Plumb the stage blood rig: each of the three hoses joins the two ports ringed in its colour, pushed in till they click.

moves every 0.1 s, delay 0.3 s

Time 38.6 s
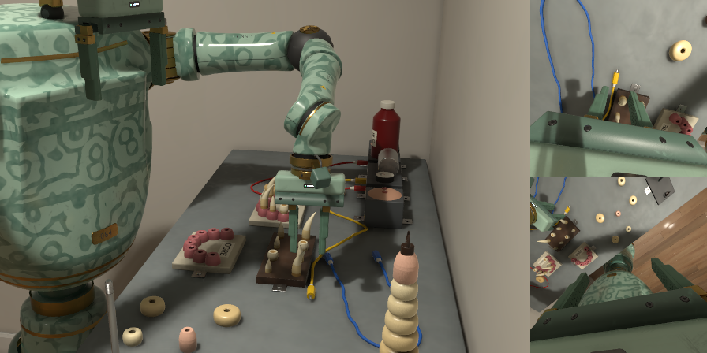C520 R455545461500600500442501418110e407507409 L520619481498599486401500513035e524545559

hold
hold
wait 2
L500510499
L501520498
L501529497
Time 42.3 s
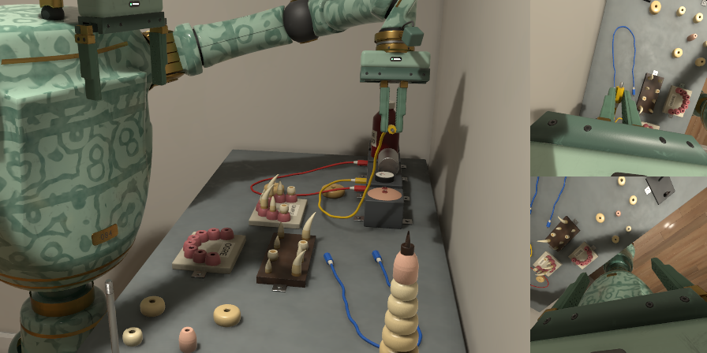C520 R455545461500600500442501419110e407507409 L556570501497595469401500511012e522533578

L514460538494490500500
L512463541494488500500
L510465544494487500500
L509468546494486499500
L508470548495484499500
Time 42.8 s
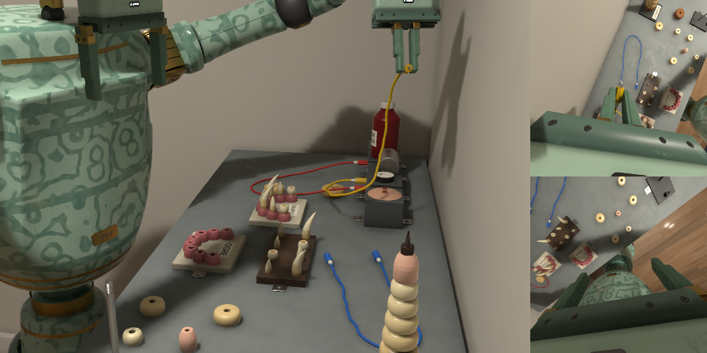C520 R455545461500600501442501419110e407507409 L565548520502591459400500495012e517526589

L505473549495483499500
L503475551495483498500
L500479553495483497500
L497483555495483498500
L495488555496483498500
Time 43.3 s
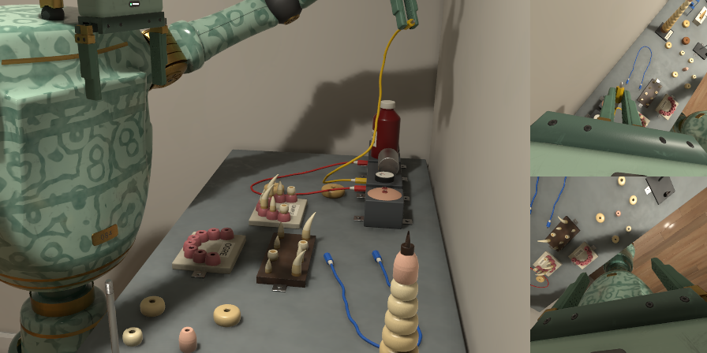C520 R455545461500600501442501419110e407507409 L569531547518585451406500465012e509526606

L492493555497483498500
L489498556497483498500
L486502556498484498500
L484506555499484499500
L482509553499485499500
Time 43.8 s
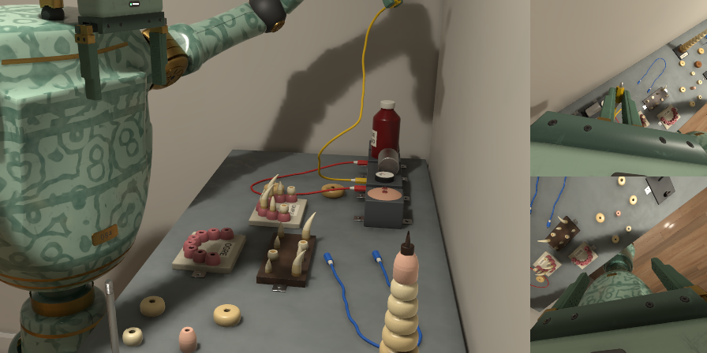C520 R455545461500600501442501419110e407507409 L567526573535581453420500440012e502532618

L480513552499485499500
Re500500500 L480518551500486500500e479527517
L482524550501486502500e476524517
L483529548502486503500e471520518
L484533545503487504500e468518517
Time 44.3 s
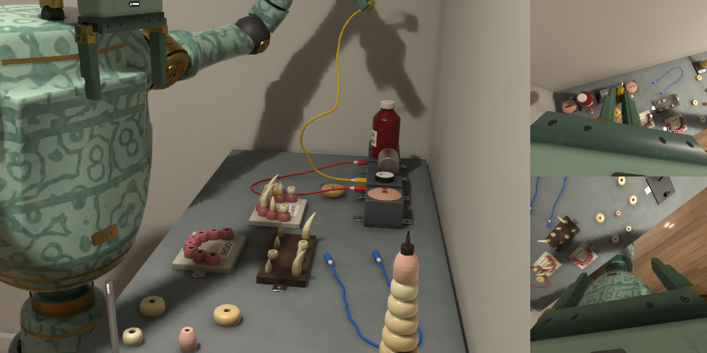C520 R455545461500600501442501419110e407507409 L557532604551578463441499419012e491549631

L485538542504487506500e465515516
L487541539503488507500e467512513
L489545536503489508500e472513509
L490548532503490509500e478516505
L492551528504491511500e485516502
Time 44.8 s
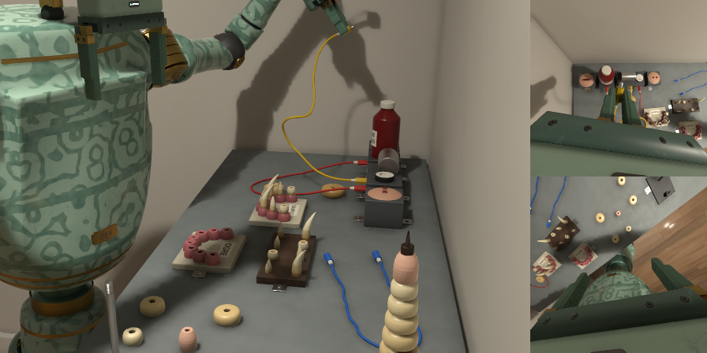C520 R455545461500600500442501419110e407507409 L549548625552583478461500408012e477557638

L494552525504491511500e487514501
L495553523503492511500e491513500
L497553522502492511500e495514498
L499554520502493511500e500513497
L502554518502494511500e503511496
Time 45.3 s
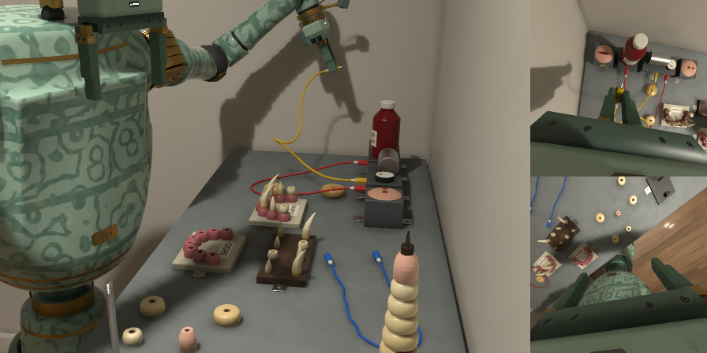C520 R455545461500600500442501419110e407507409 L545574640539592491477500403012e466565641

L506554515502496510500e507510495
L513552510502498508500e514506494
L520550505501501506500e521504492
L526546501501502504500e526500491
L528543498501503503500e529496490
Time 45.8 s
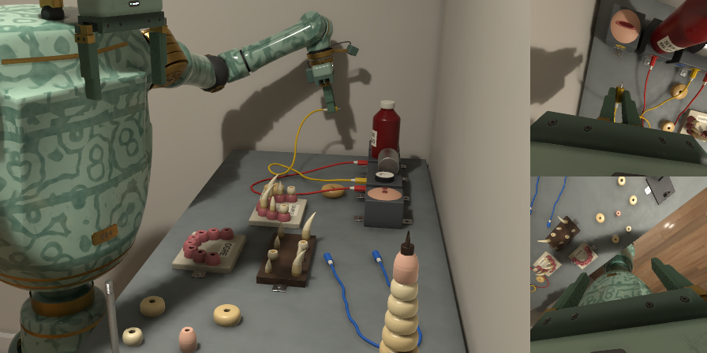C520 R455545461500600500442501419110e407507409 L547605650520598497487500401012e468572638

L526535496501503502500e526489491
L520525497e521485494
L513515498e513488496
L507507499e506492498
Le502494500
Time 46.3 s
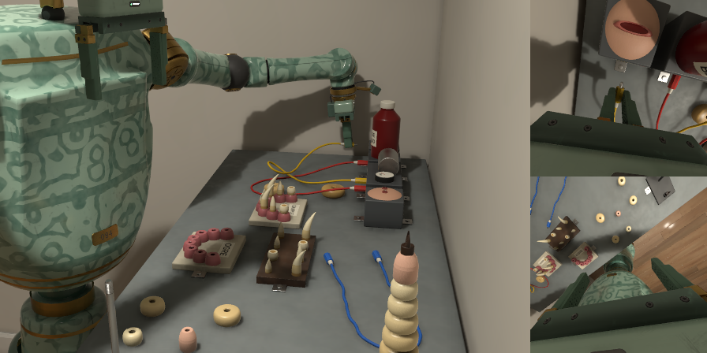C520 R455545461500600500442501419110e407507409 L558626650513599498483500401012e480570634

hold
hold
hold
hold
hold
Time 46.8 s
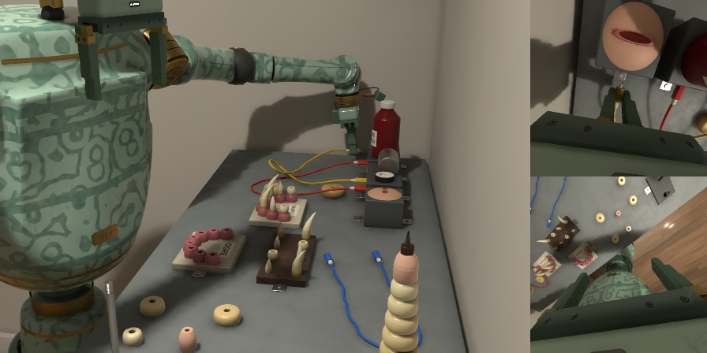C520 R455545461500600500442501419110e407507409 L561629650514599498483500402012e484566634

L507500499
L513500498
L514499498e518484492
L511499499
L509498500
L512499496
L516499495
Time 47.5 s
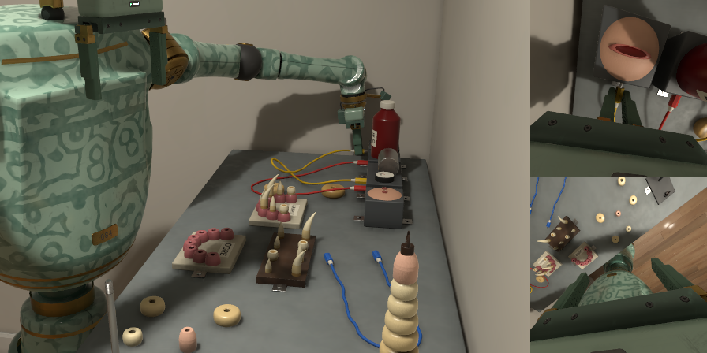C520 R455545461500600500442501418110e407507409 L565629649513599498483500402012e489562631

L518500494
L516500495
hold
L514500495499500496500
hold
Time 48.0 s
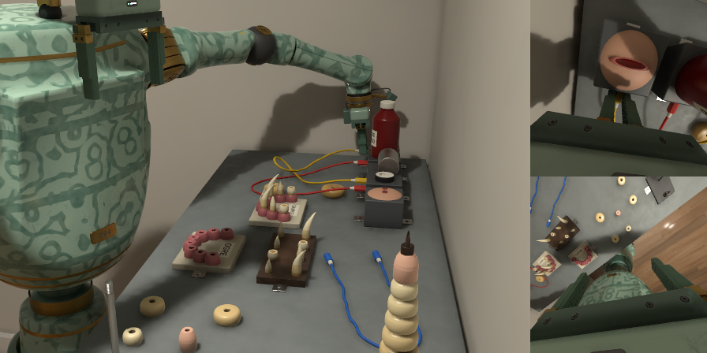C520 R454545461501600500442501418110e407507409 L567629650511599498483500402012e498552625

hold
L506500496
L500500497
L498499497
L498499497
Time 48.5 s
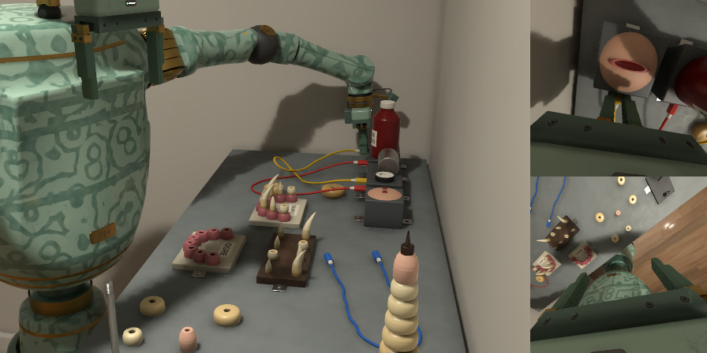C520 R454545461501600500442501418110e407507409 L568629650510599499482500402012e499552624

hold
hold
hold
L499499497499501500523
L499497496
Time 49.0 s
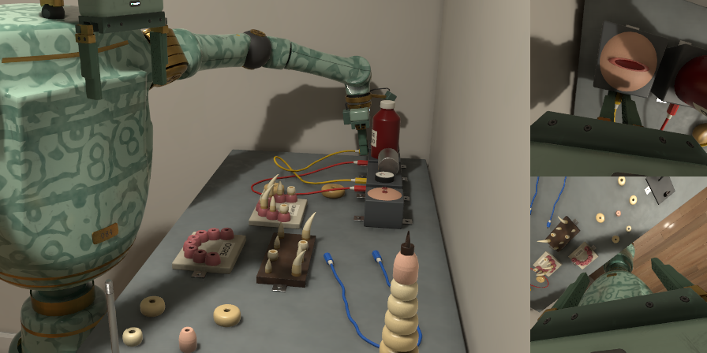C520 R455545461500600500442500419110e407507409 L568629649514599498483501402012e494555629

L497486496
L493475496e483504512
L484468487e472508518
L476466475e466508520
L471470465e465508518
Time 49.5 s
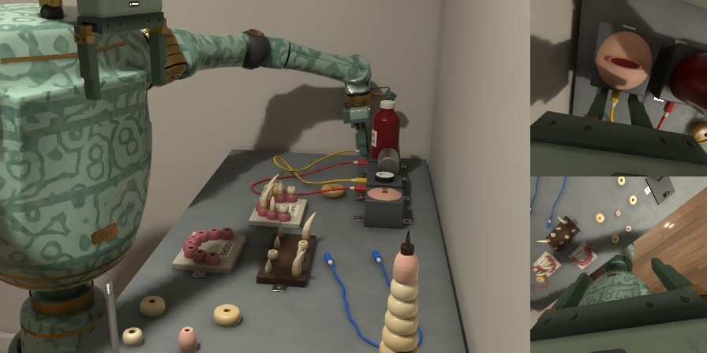C520 R455545461500600500442501419110e407507409 L567627648514599498482500402035e492555630

L470477458500499501500e469507513
L475483452500497501500e480503508
L482486448500495500500e491497504
L490489445499493501500e505493499
L496491443499491501500e513491496
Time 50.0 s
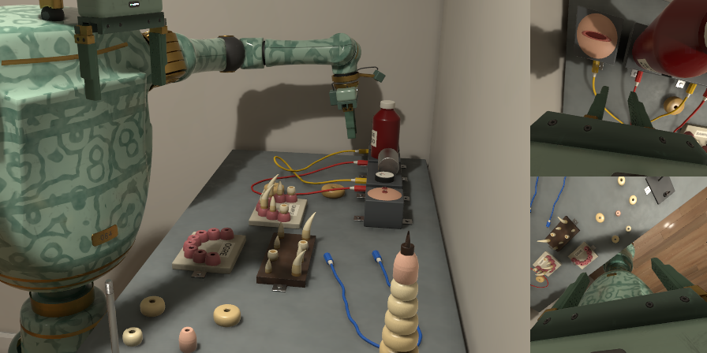C520 R455545461500600500442501419110e407507409 L555611632515599498483501401035e474560639

L502492442499490500500e523490491
L505493442499489500500e528489488
L507493443499488500500
L509494444500488500500
L511495444500488500500
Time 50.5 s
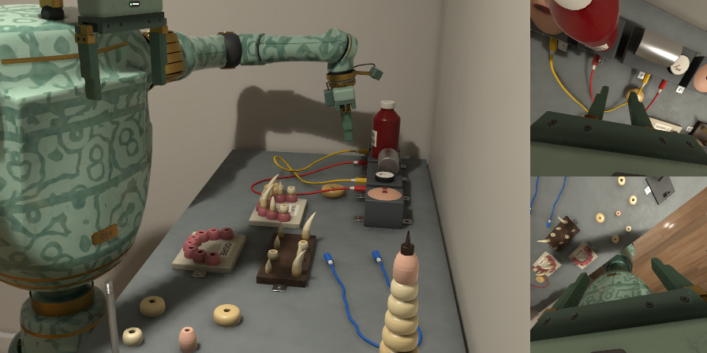C520 R455545461500600500442500419110e407507409 L552606603515599500498501400035e482555636

L512495444499487499500
L512494444499487499500
L511494444500488499500
L511495445500488499500
L510495445499487499500e532487456
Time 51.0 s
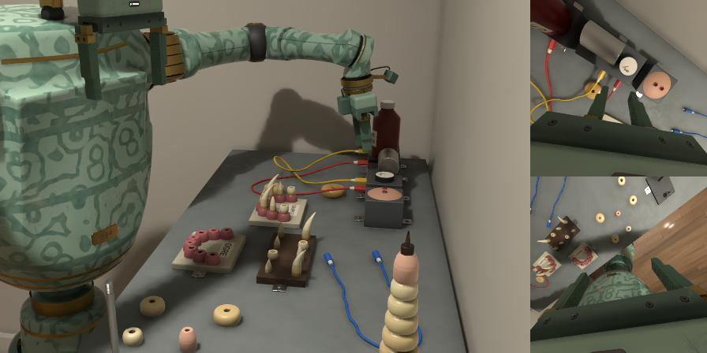C520 R455545461500600500442500418110e407507409 L558603574516599504521500402035e501549622

L508497444499487499500
L505497443500487499500
L502500444500487499500
L500501444500487499500
L497503444500487499500
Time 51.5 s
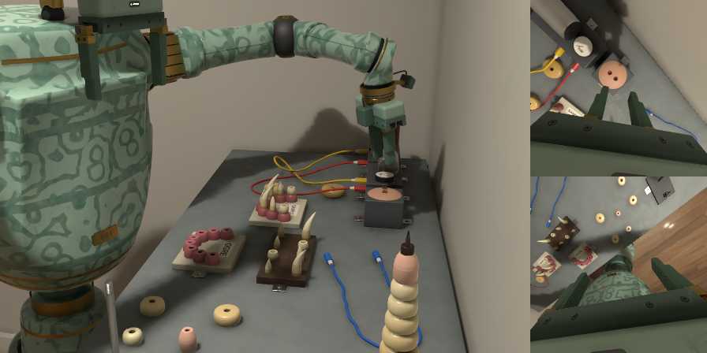C520 R455545461500600500442500419110e407507409 L563601545516598508543500410035e517543599

L494504444500487499500e509490446
L491506445500487499500
L488507445500487499500
L485509446500488500500
L483510447500488500500
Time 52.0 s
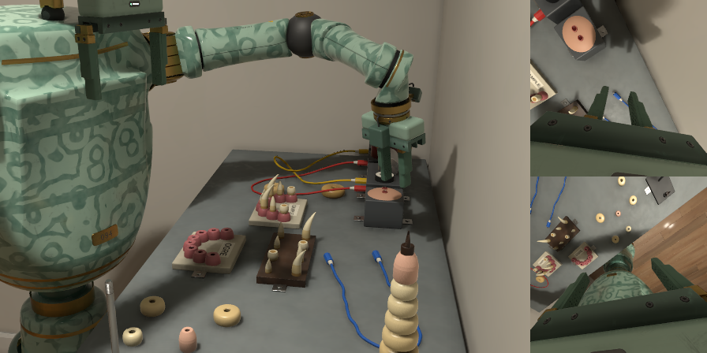C520 R455545461500600500442500418110e407507409 L563603518514598512561501421035e523539576

L482512448500488499500
L480512448500487499500
L480512450500488499500
L482511454500489499500
L485509464500492500500
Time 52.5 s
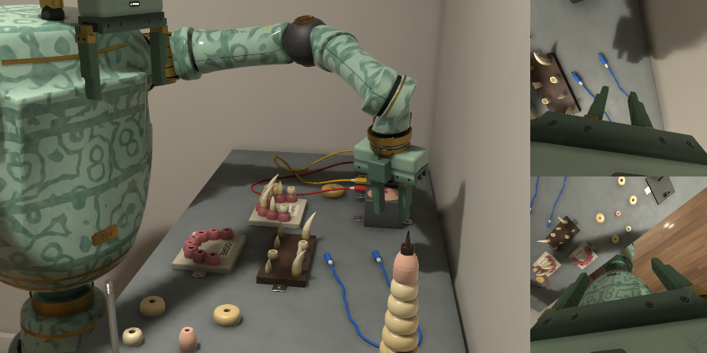C520 R455545461500600500442500419110e407507409 L554608487512598517579501439035e520541541

L489507474499494500500
L494503487
L498501496
L500499500500500500500
hold
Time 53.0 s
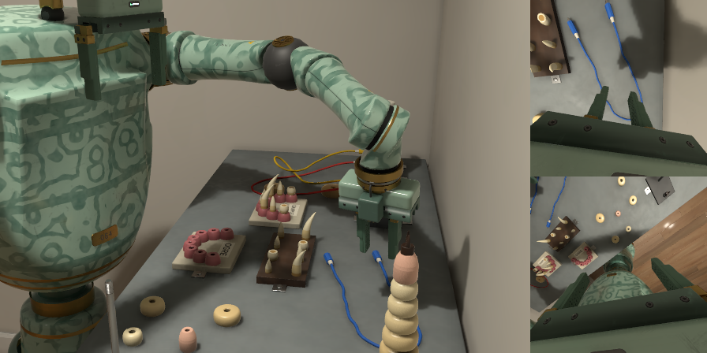C520 R455545461500600500442501419110e407507409 L547613469509598519588501452035e511546523

hold
hold
hold
hold
L501499501
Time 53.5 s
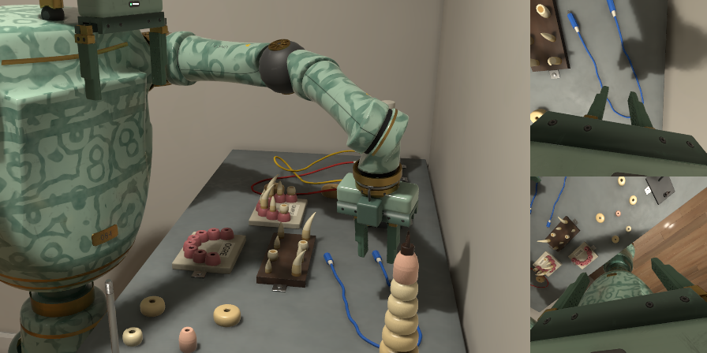C520 R455545461500600500442501419110e407507409 L547613467509598519588500453035e510547521

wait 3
B500498504
B502493515
B504486530
B506478546
B507472558
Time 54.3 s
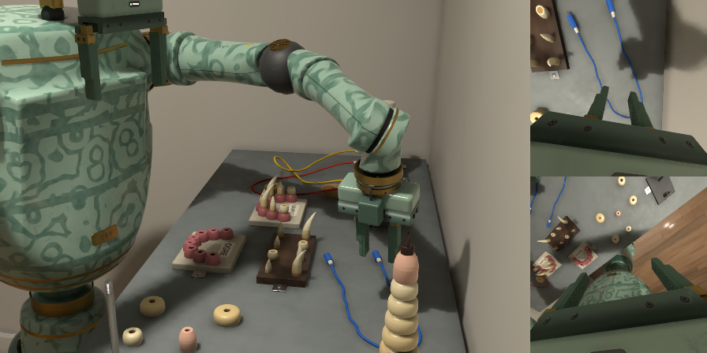C520 R455545461500600500442501418110e407507409 L547613468509598519588500453035e510547522

B509468567
B510466572
B510466573
B509468569
B508471562
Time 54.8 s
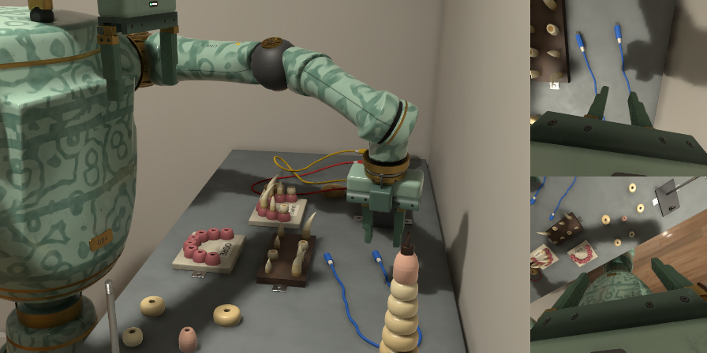C520 R461545460500600500457501410110e423507401 L551613483506598520595500469035e506547530

B507476551
B505483536
B502491520
hold
hold
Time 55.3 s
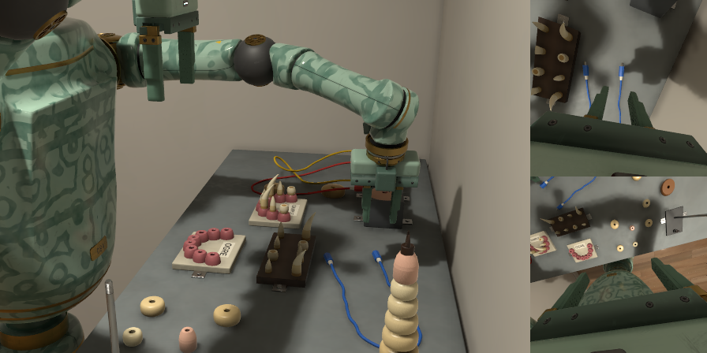C520 R471545461500600501479501402110e448507395 L553613504501598521600500492035e498547539

hold
hold
L501512502500499500500
L502525505
L503537507500498500500
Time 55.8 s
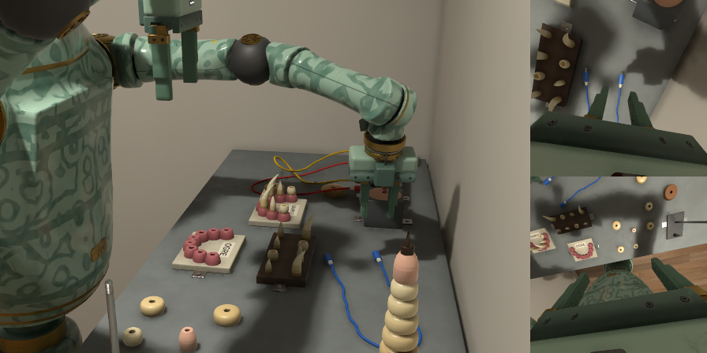C520 R472545462500600501483501401110e451507395 L552613508501598521600500496035e496547541

L504542507500497500500
L503539506
L502532504500499499500
L501522503
L500514501
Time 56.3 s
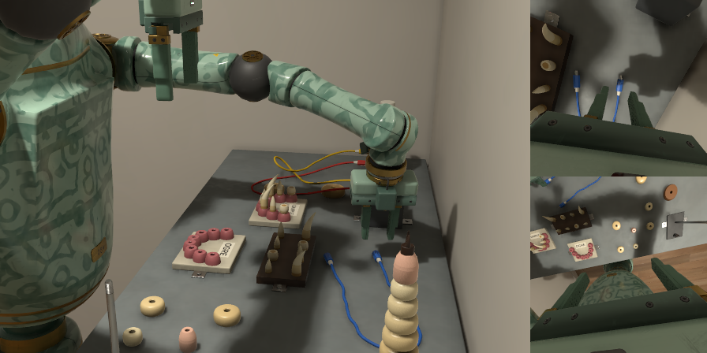C520 R472545462500600501483501401110e451507395 L554627510499598521600501499035e496556538

L500506500
L499504500500500500465
hold
hold
hold
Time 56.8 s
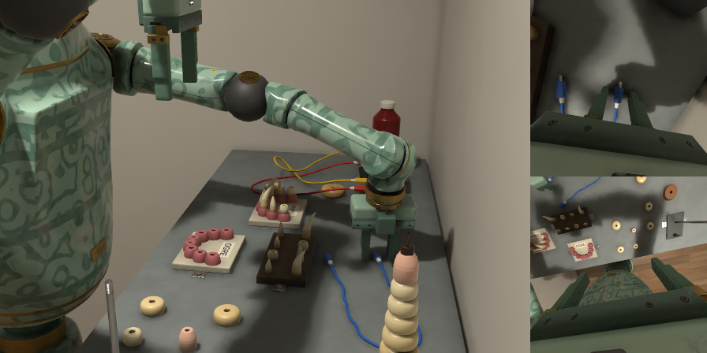C520 R472545462500600501483501401110e451507395 L554637511500598521600500500033e494563534

L500502501
L502492504500503500500
L505478509500507500500
L507461514500510500500
L508451516500512500500e506467524
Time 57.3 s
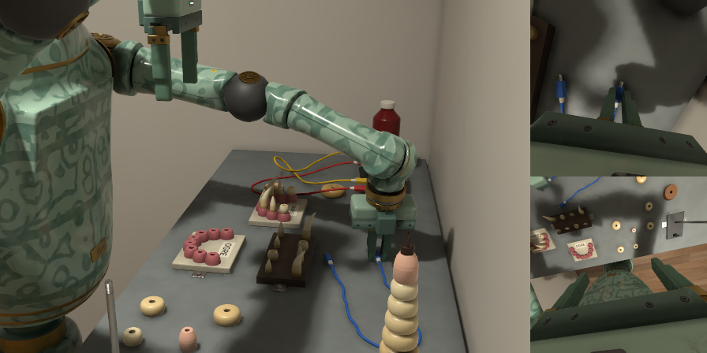C520 R472545462500600501483501401110e451507395 L554637511500598521600500499012e494563534

L509447518500513500500
L510448520500514500500
L510449523500516500500
L510451526501517500500
L509453529501517500500
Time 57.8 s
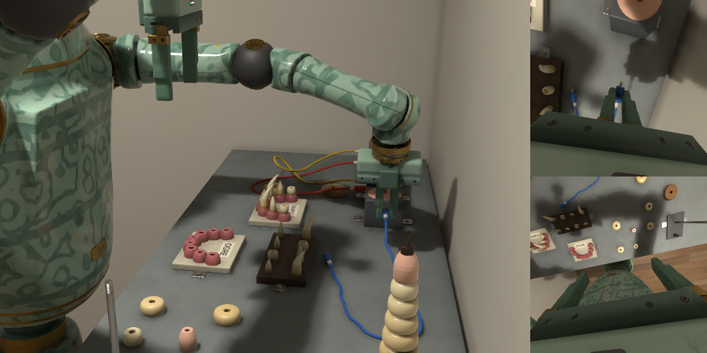C520 R472545462500600501483501401110e451507395 L560612520505598520597499477012e497547549

L509455532501518500500
L509459535501519500500
L508464536501519499500
L508469537501519499500
L507472538501520499500
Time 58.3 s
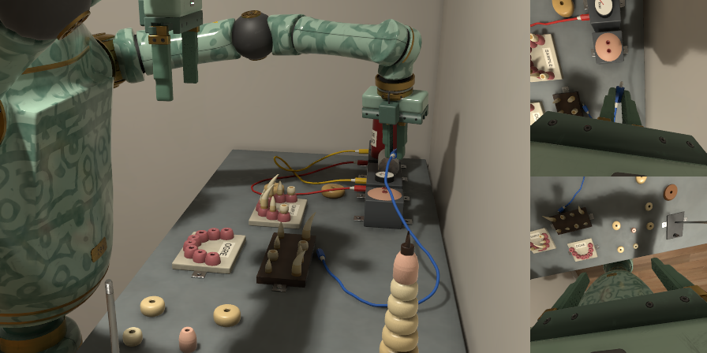C520 R472545462500600501483501401110e451507395 L564590534511598519586500450012e496538559

L506475539501520499500
L505478539501519499500e493492523
L504480540501519499500
L503482541501519499500
L501487542501519499500
